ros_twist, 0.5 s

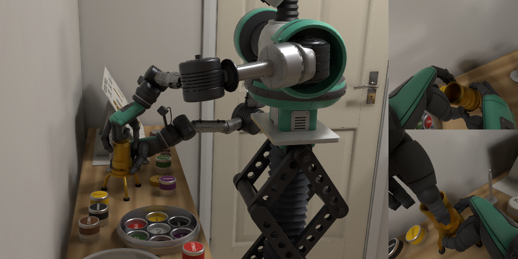R 477 0 73, 53 63 -57, 75 -66 -4, 59, tips 15 10 124, 23 81 125, 6 86 125, -10 43 56, -22 41 51. L 479 7 146, -1 0 -100, -97 -22 1, 55, tips 15 -12 124, 23 -81 125, 7 -82 125, -10 -40 66, -22 -39 60. Base. Camera 462 1424 633, -13 -95 -30, -99 13 2

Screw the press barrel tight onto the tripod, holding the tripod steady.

right_twist: {linear: {x: -0.001, y: 0.001, z: 0.000}, angular: {x: 0.00, y: 0.00, z: 0.00}}
right_gripper: {position: 0.044}
right_thumb: {thumb_x: 0.000, thumb_y: 0.000, thumb_z: 0.000}
right_index: {index_x: 0.000, index_y: 0.000, index_z: 0.000}
right_middle: {middle_x: 0.000, middle_y: 0.000, middle_z: 0.000}
right_ring: {ring_x: 0.000, ring_y: 0.000, ring_z: 0.000}
right_little: {little_x: 0.000, little_y: 0.000, little_z: 0.000}
left_twist: {linear: {x: 0.003, y: -0.004, z: 0.001}, angular: {x: 0.00, y: 0.00, z: 1.97}}
left_gripper: {position: 0.046}
left_thumb: {thumb_x: 0.000, thumb_y: -0.010, thumb_z: 0.000}
left_index: {index_x: 0.000, index_y: 0.007, index_z: 0.000}
left_middle: {middle_x: 0.000, middle_y: 0.010, middle_z: 0.000}
left_ring: {ring_x: 0.000, ring_y: 0.000, ring_z: 0.000}
left_little: {little_x: 0.000, little_y: 0.000, little_z: 0.000}
cmd_vel: {linear: {x: 0.000, y: 0.000}, angular: {z: 0.000}}
